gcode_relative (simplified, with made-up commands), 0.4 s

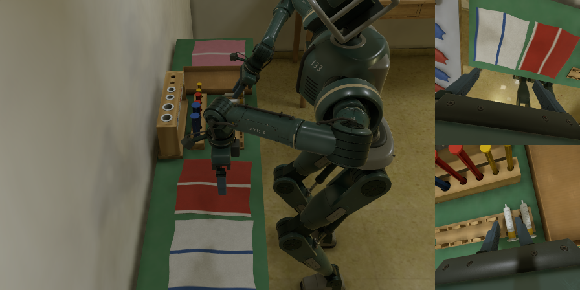R 364 -273 79, 49 2 -87, 1 -100 -1, 32. L 394 367 301, 0 0 -100, 0 -100 0, 110. Base. Camera 346 1184 1195, 5 -72 -69, -100 -3 -4

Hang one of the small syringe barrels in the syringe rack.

T1 G91 G1 X0.1 Y-0.2 Z-23.1 A-0.2 B-0.3 C0.0 S31.9
